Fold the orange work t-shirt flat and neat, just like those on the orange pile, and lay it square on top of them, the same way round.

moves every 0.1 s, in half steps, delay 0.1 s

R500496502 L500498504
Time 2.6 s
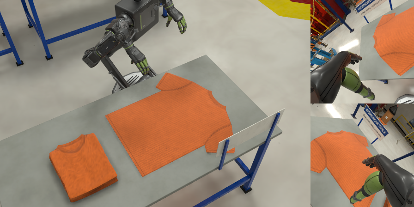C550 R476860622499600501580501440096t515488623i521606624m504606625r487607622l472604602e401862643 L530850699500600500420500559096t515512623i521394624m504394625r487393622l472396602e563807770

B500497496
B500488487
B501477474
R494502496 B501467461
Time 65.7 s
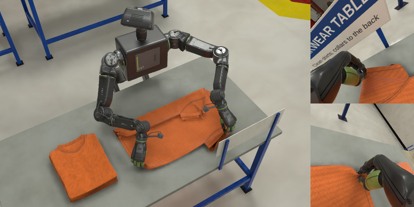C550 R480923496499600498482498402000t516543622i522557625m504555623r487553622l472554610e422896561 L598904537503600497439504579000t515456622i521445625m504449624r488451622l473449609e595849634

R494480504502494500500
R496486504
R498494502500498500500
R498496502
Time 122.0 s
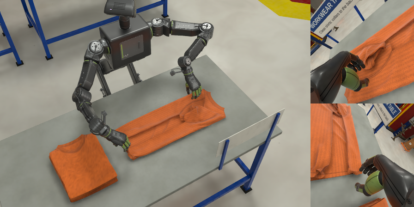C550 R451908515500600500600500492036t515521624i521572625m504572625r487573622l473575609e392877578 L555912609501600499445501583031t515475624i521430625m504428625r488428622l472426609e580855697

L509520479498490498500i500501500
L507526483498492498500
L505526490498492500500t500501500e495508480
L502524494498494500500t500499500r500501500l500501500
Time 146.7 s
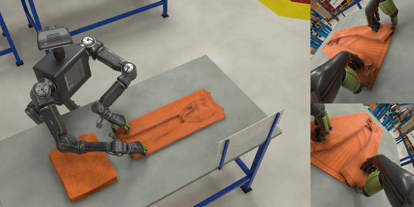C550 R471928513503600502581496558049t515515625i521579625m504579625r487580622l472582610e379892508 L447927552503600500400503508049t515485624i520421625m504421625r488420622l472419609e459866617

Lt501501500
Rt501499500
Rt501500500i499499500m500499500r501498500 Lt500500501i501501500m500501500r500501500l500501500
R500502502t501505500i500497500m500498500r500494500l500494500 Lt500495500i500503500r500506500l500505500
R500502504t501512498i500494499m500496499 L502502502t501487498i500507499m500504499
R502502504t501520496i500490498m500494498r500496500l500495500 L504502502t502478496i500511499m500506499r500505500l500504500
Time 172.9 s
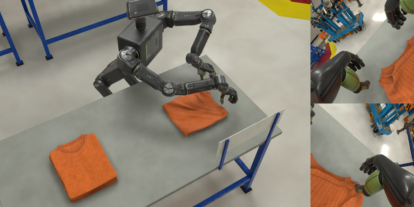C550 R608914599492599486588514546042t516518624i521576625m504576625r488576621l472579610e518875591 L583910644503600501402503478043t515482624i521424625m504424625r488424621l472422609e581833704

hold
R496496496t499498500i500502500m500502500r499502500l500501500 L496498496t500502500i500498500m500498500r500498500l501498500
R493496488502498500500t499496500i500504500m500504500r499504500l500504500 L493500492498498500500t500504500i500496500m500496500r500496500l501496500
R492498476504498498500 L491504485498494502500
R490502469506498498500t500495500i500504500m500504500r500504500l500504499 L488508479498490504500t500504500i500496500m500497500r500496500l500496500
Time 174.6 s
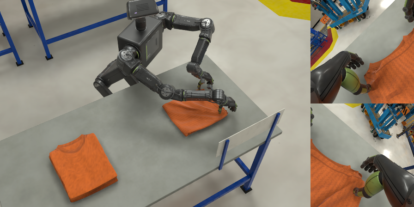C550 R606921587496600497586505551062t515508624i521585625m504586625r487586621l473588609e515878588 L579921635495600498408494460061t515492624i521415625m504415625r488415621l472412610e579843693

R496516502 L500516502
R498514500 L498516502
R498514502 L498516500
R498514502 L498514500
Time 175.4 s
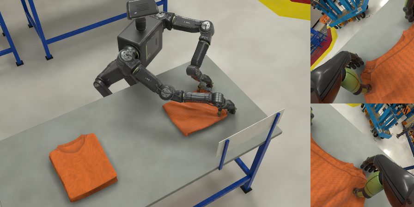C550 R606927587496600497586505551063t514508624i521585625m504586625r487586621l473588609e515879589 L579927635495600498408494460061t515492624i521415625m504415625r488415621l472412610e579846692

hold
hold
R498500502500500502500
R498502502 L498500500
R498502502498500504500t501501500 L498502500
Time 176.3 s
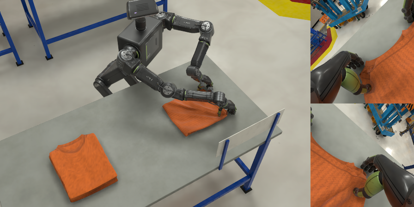C550 R606928588491599495586510551062t514508624i521585625m504586625r487586621l473588609e518877591 L579927635495600498408494460061t514491624i521415625m504415625r488415621l472412610e579847692

hold
L498502500t501501501
hold
Rt502502501
Rt502504500i500499500m500498500r500498500l500498500 Lt502500500i500501500m500502500r500501500l500501500
R496502500t501506500i500497500m500499500r500493500l500494500 L496504500t501497499i500503500m500501500r500506500l500507500
R494502498t501512499i500494500m500498500 Lt501501499i500502500r500502500l500504500
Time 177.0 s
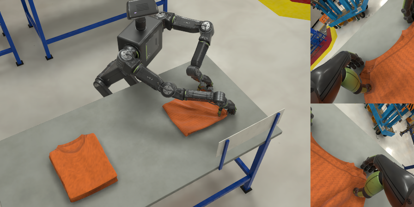C550 R606928588491599494586510551061t514508624i521585625m504585625r487585621l473586609e518877591 L579927635494600498408494460060t514491625i521416625m504416625r488415621l473413610e579847692

R494502498500500502500t501518499i500491500m500496500l500496500 L494502498t501498500i500502500m500501500r500506500l500505499
R494502500t502523497i500488499m501493499r500497500l500498500 L494502498500500500500t501491500i500505500m500504500l500503499
R494502500t502521497i499489499m501492500r500496500l500496500 L494502498t501496500i500503500m500505500r500502500l500500499
Rt501514497m500493499r500493500l500494500 L494504500t501495500i500503500m500501500r500502500l500501500
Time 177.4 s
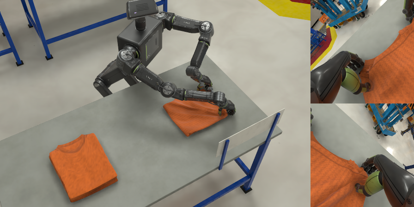C550 R604928587490599494585512551034t515526623i521571624m504578624r487578621l473580609e517877591 L578927634494600497408493461051t514486624i521421625m504419625r488422621l473420609e579847692

R496502500498500500500t501506499i500496500m500495500r500493500l500493500 L494504500t502486499i500507500m500503500r500503500l500503500
R496502500t500502500m500496500r500493500l500493500 L496502500500500500500t503479497i500511499m500505500
R494502498t500500501i500500501m500498501r500497500l500497500 L496504500t503479496i500511498m500506499r500503500l500503500
R494502498t500496502i500502501r500501500l500501500 L496504500t502482496i499510498m500507499r500506500l500505500
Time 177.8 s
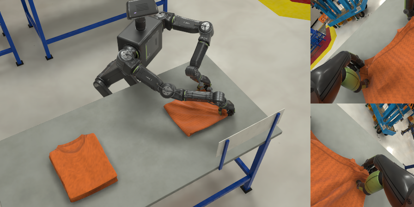C550 R604928587490599493585512551026t516530622i521568625m504572624r487570621l473572609e517877590 L577927634493600497408493461032t515473623i521429625m504423625r488424621l472423609e578847691

R494504498500502502500t499492502i500504501m500501501r500504500l500504500 L496502500500500500500t501490498m500506499r500507500l500507500
R494504498t499493502i500502500m500498500r500501500l500501500 L496502502t500496500i500504500r500506500l500506500
R492504497t499492502m500498500 L496502502m500503500r500505500l500505500
R490504497t500495501i500497500r500498500 L494502500t500500501l500504500
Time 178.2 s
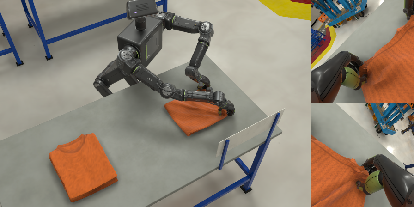C550 R603928586489599493586513550030t515527624i521571625m504571625r487571621l473574609e516878590 L576928634493600497408493461016t516464621i521435624m504430624r488433621l472431609e578847691

R492504497t500502500i500497500r500494500l500494500 Lm500503500r500503500
R492504495498500502500t501511498i500493499m500497499 L494504498500500502500t500501501r500502500l500502500
Rt502515496i500492498m500496499 L494504500t500504502i500501501m500501501r500502500l500502500
Rt501510497r500498500l500497500 L494504500t499505502i500500501r500502500
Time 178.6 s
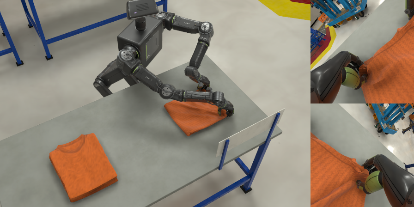C550 R602928586488599493585514550021t515531623i521566625m504569625r487566621l473568610e516878589 L576928633493600497408492461014t516463622i521435624m504432624r488436621l472434609e578847691

Rt500504499i500498500r500498500 Lt499506502l500502500
Rt500499501i500501501r500498500l500498500 Li500501500m500502500r500502500l500502500
Rt500497502i500502501r500498500l500498500
Rm500500501r500498500
Rl500498500 Lr500501500l500501500
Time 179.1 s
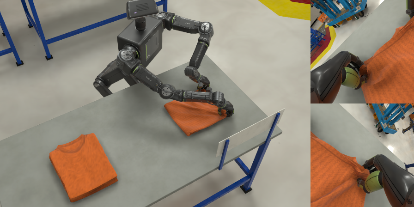C550 R602928585488599493585514550016t516535623i521563625m504567624r487563621l472565610e516878589 L576927633493600497408492461016t516465623i521435625m504432625r488438621l472436609e578847690

R496504500m500499500r500498500 Lt500505501
Rt500497501m500499500
hold
Rt500496501i500501500r500502500l500502500 L494504500t500505502r500498500l500498500
R494504498t500498501r501500500l500499500 Lt500503501r500499500l500499500
R492504497t500503500i500498500m500499500r500499500 L492504501t500495499i500505499m500503499
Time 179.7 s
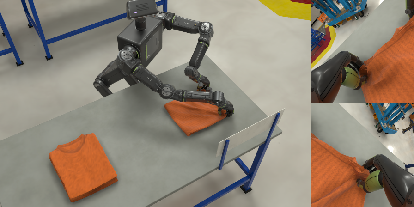C550 R602928586488599492585514550017t515534623i521565625m504566625r488562621l472564610e516878589 L576927633493600497408492461017t515466623i521435625m504433625r488438621l472436609e578847690

Rt501509498i500494499m500497499 Lt501487496i500509498m500505499r500501500l501501500
R494504498t502515494i500490497m500495498 L492504501t502484494i500511497m500506498
R494504498t502517494i500490497m500494498r500499500l500499500 L494504500t502485495m500506498r500502500l500502500
L496504500i499509497
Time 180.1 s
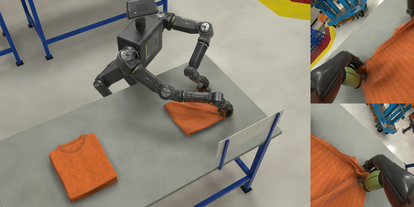C550 R601928585488599493585514550006t516541621i521561624m504563624r487561622l472562609e515879588 L575928633493600497408492461005t516459621i521438625m504438624r488439621l473437609e578848690

R494504500r500499500 L496504500t501489496i499510497r500502500l500502500
R494504498t501513495i499490497m500495499r500498500l500499500 L494504500498500502500t501488496m500504500
R494504498 L494504500
R494504498r500498500l500498500 L494504500i500512497m500504499r500501500l500501500
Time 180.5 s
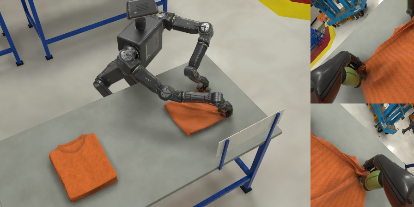C550 R601928585488599493585514550005t516542622i521561625m504562624r487559622l472561609e514879588 L574928633492600496409491461005t515458621i521438625m504438625r488441621l472439609e578848690

Ri500489497 L492504499t502487495m501505498r500502500l500502500
R494504498t501514494
Rm500495498r500499500 L494506500i499513496m500506498r500502500
Ri499489496 Ll500501500
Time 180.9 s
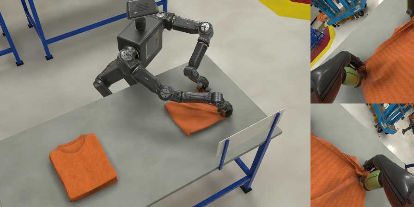C550 R601928585488599493585514550005t516542622i521561625m504562624r487558622l472559609e514879587 L574927632492600496409491460004t516458622i522438625m504438625r488443621l472441609e578848690

Rl500499500
Rr500499500 Lt502486494
Lr500501500
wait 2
R496500498500500500500 L494500500l500501500
R494492498502500498500e495496488 L494494500502500500500
R494480496 L494484500502500498500i499514495
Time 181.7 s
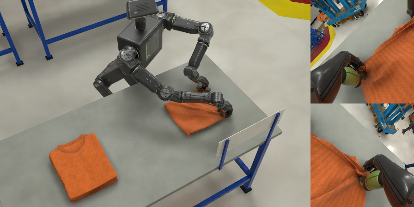C550 R601928585488599493585514550004t516542622i521561625m504561624r487558622l472558609e513879586 L574927633492600496409491461004t516458622i521439626m503439625r488445621l472442609e578847690

R494468498502500496500 L494470500502500496500m501506498
R494458500504500494500 L494462500502500496500t502485494
R494458500504500494500 L494462500502500496500
R496458498504500494500 L494462500502500496500
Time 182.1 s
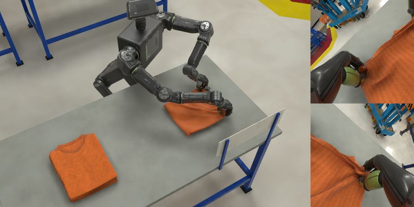C550 R600922584491599495586510550004t516542622i521561625m504561624r487558622l472558609e511879583 L573922632495600497408494460004t516458622i521439625m504440625r488445621l472443609e577844689

R494460498504500494500 L494462500502500496500
R492464499 L494466500504500496500r500501500
R492470499502500496500 L492470501504500496500
R496476500 L494478500502500496500
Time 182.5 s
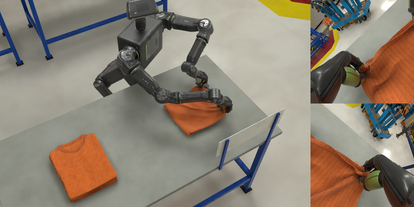C550 R599914583495600497586506551004t516542622i521561625m504561624r487558622l472558609e509878580 L572914632498600499408498460004t516458622i521439625m504440625r488445621l472443609e576840688

R496486500502500498500 L496486500
L498494502
hold
hold
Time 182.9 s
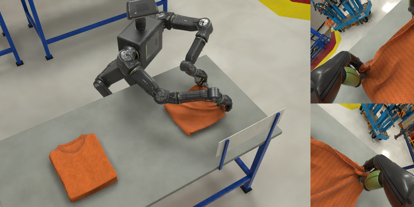C550 R599911583497600498586503551004t516542622i521561625m504561624r487558622l472558609e508877579 L571911632500600500408500460003t516458622i521439625m504440625r488446621l472443609e575838687

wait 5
R498492502500500498500 L498494502498500502500
R498488502502500498500 L498488502
R496482500502500498500 L498480502
R496474500 L496474500
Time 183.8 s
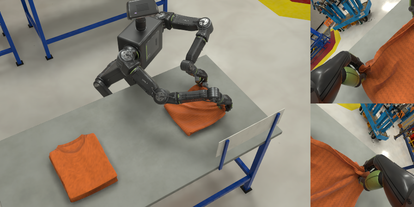C550 R599910583498600499586502551004t516542622i521561625m504561624r487558622l472558609e508877579 L571910632499600500408499460003t516458622i521439625m504440625r488446621l472443609e575837688

R494462500500500498500 L494466498
R494456500 L494458498
R492450499502500498500 L494450498502500498500
R492442497502500496500 L494442496502500496500e484462495
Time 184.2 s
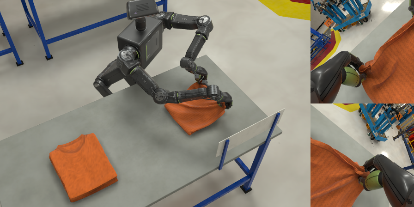C550 R598903583499600499586501551004t516542622i521561625m504561624r487558622l472558609e508875578 L570904631499600500408499460003t516458622i521439625m504440625r488446621l472443609e574834689

R490434495504500494500 L490436497502500494500e473442494
R490430495506500494500 L490432497503500492500e467436492
R490430497505500492500 L492430495505500490500e459434491
R490432497505500490500 L492432495505500490500e461446491
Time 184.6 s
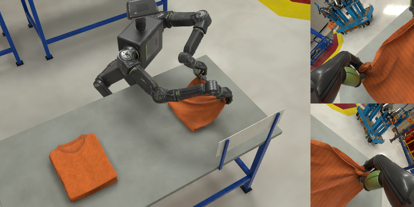C550 R596890581503600502586496551004t516542622i521561625m504561624r487558622l472558609e507870575 L569890630503600501408504460003t516458622i521439625m504440625r488446621l472443609e569822687

R490434495505500490500 L492434495503500490500e477476492
R492436495505500490500i500488496 L492436495505500488500e491498491
R494436496507500487500 L494438496505500488500e487494487
R494440494507500487500 L494442496505500486500
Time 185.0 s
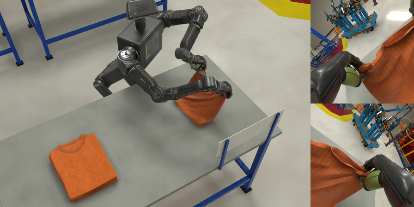C550 R595875580511599506586487550004t516542622i521561625m504561624r487558622l472558609e506866573 L567875628512599505409513461003t516458622i521439625m504440625r488446621l472443609e563815685

R493442492507500487500 L494444494505500486500
R492444495507500487500 L494444494507500485500e461466489
R492446495507502485500 L498446496507504485500e462464495
R489448493509506485500 L502450500505508484500e470468502
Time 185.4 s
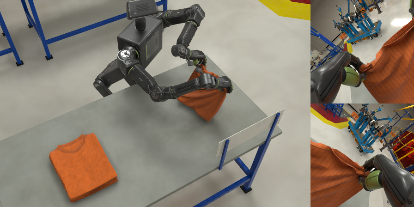C550 R594863578521597512584476549004t516543621i521561625m504561624r487558622l472558609e504862571 L567863626522597510411524462003t516458622i521439625m504440625r488446621l472443609e557809683

R487450491507512487500 L510452503505512484500e481472509
R483452489507518485500 L514454505505516486500
R479456489507522485500 L520454505503522486500
R477458488505526488500 L525456506503526486500
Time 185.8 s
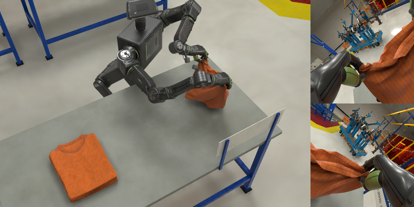C550 R591851575534593515585463538003t516543621i521561625m504561624r487558622l472558609e499863567 L570851626535593511411537473003t516458622i521439625m504440625r488446621l472443609e552801687

R475460490503530488500 L531460508501530486500e499470544
R473462492503532488500 L535464508501532488500l500501500e496466552
R472464494503534488500e465506480 L536464505501534488500e506476556
R472466496501536490500 L540466503499536490500
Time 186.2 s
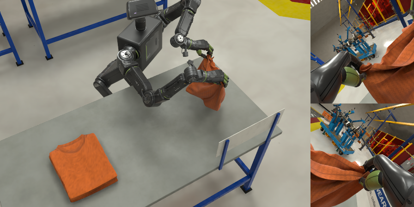C550 R587844572544589510587455519003t515543621i521561625m504561624r487558622l472558609e494865564 L576844627545589504411545492003t516457622i521439625m504440625r488446621l472443609e552796695

R474470500501536492500 L544470503497536492500
R476474502502536494500 L546472501497536492500e542514561
R478476506500536496500 L548474499498536494500
R480476507498534496500 L550478494498536496500
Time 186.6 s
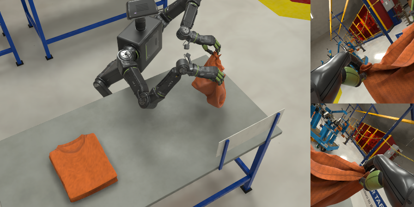C550 R582837571551586497586449495003t515543621i521561625m504561624r487558622l472558609e488865561 L586837626550586491416551516002t517457622i521439625m504440625r488446621l472444609e558796708

R485478509500534498500 L548480493498534498500
R489482509500532500500 L546482493498532500500
R495484510500528500500 L546484493498530500500m500505498
R499488512500524500500 L544486493498526498500
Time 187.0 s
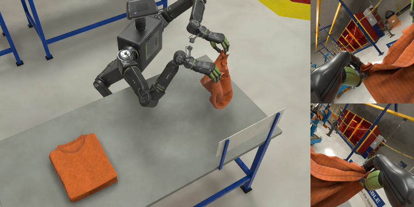C550 R578833571550585483580447473003t514543621i522561625m504562625r487558622l472558609e490861561 L597833623547585478423552537002t518457622i521439625m504440625r488446621l472444609e566801720

R503490510500520500500 L538490493498520500500
R507492508500516500500 L532492494498514500500
R508496505498510500500 L526496496500510500500
R510498503498506500500 L520496499500506498500
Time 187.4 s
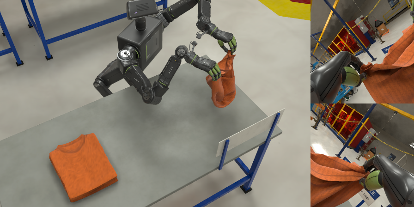C550 R579831573547585476575447460003t514543621i522561625m504562625r487558622l472558609e494858564 L606831621543585470430553548002t518457622i521439625m504441625r488446621l472444609e570805725

R510498503 L516496499498504500500
R506496504500502500500 L510498501
R504496502 L506498502
R502498502
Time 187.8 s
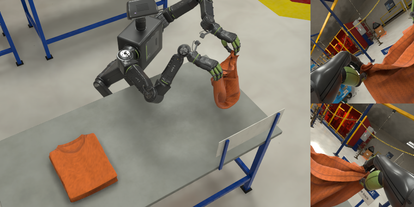C550 R582831573546585474574447458003t513543621i522561625m504562625r487558622l472558609e497857565 L610831621542585468432553550002t518457622i521439625m504441625r488446621l472444609e572807726

hold
L498498502
hold
hold
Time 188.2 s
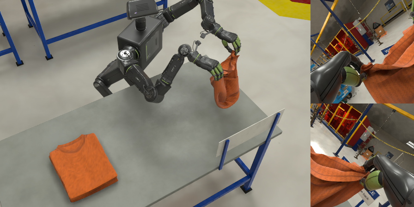C550 R582831573546585474574447458003t513543621i522561625m504562625r487558622l472558609e497857565 L611831621542585468432553550002t518457622i521439625m504441625r488446621l472444609e572807726

hold
hold
hold
hold
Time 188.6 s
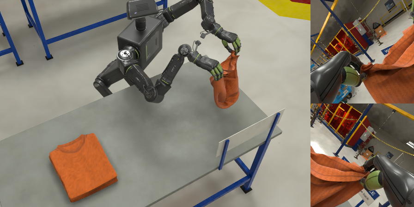C550 R582831573546585474574447459003t513543621i522561625m504562625r487558622l472558609e497857565 L611832621542585468432553550002t518457622i521439625m504441625r488446621l472444609e572808726

hold
hold
hold
hold
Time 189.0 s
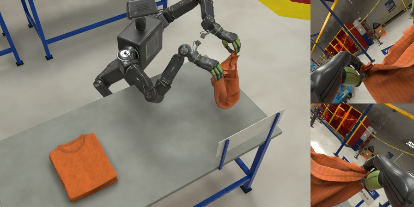C550 R582831573546585474574447458003t513543621i522561625m504562625r487558622l472558609e497857565 L611832621542585468432553550002t518457622i521439625m504441625r488446621l472444609e572808726

hold
hold
hold
hold
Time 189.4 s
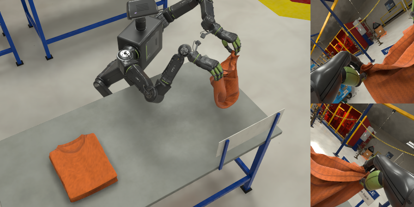C550 R582831573546585474574447458003t513543621i522561625m504562625r487558622l472558609e497857565 L611832621542585468432553550002t518457622i521439625m504441625r488446621l472444609e572808726

hold
hold
hold
hold
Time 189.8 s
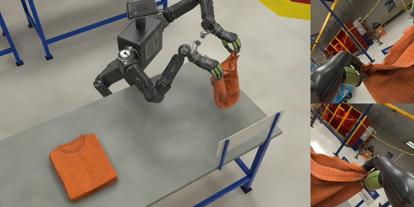C550 R582831573546585474574447458003t513543621i522561625m504562625r487558622l472558609e497857565 L611832621542585468432553550002t518457622i521439625m504441625r488446621l472444609e572808726

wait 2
B498496498
B496490494
B493483491
B491476488
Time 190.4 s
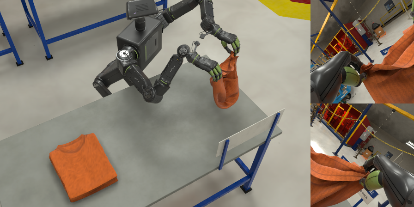C550 R579831570546585473573447458003t513543621i522561625m504562625r487558622l472558609e494857564 L608832618542585467432553551002t518457622i521439625m504441625r488446621l472444609e571808724

B488470485
B485465482
B483460479
B481455477
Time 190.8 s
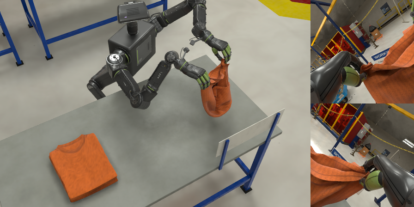C550 R557831553544585471571447453003t513543621i522561625m504562625r487558622l472558609e472857551 L589832599540585465435553555002t518457622i521439625m504441625r488446621l472444609e558807706

B479450474
B477447472
B476444470
B475441469
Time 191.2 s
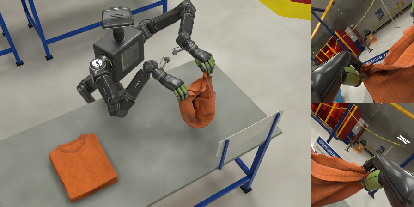C550 R525831531542585467566447448003t513543621i522561625m504562625r487558622l472558609e440857537 L561832574537585462440553560002t518457622i521439625m504441625r488446621l472444609e539807684

B474439468
B473437467
B472435466
B472435466
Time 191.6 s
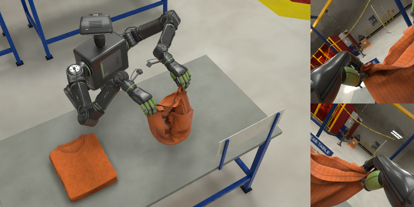C550 R485831509538585463561447441003t513543621i522561625m504562625r487558622l472558609e400857523 L525832548533585458447553566002t518457622i521439625m504441624r488446621l472444609e514807659

B472436466
B472436466
B473438468
B475441470
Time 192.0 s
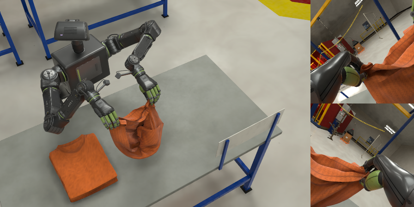C550 R446831492535585460555447436003t513543621i522561625m504562625r487558622l472558609e369857515 L490832527529585456453553571002t518457622i521439625m504441624r488446621l472444609e493807642

B476443470
B478447472
B479451474
B481455476
